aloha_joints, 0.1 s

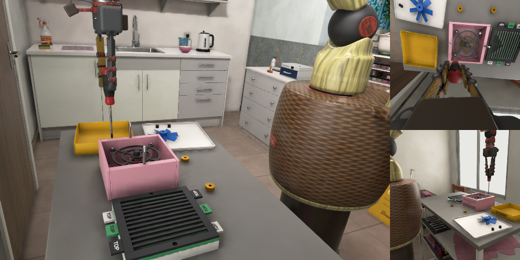R joints -11 31 19 74 0 55 162, 708 128 268, 0 0 -100, -48 88 0, 29. Torso joints 366. Camera 510 848 434, -4 -93 -37, -100 2 7
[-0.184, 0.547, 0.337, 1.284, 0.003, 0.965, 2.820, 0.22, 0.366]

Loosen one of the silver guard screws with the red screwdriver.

[-0.183, 0.551, 0.335, 1.279, 0.005, 0.971, 2.852, 0.16, 0.366]
